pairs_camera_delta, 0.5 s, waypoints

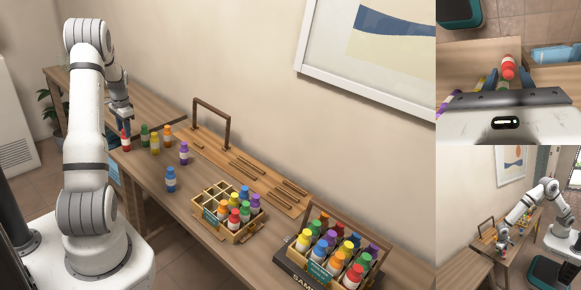R -377 -56 1253, -6 81 59, -69 -45 56, 46. Base. Camera 793, 6 -81 -58

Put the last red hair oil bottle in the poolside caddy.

position x=+0 y=+1 z=+0 grip=-28
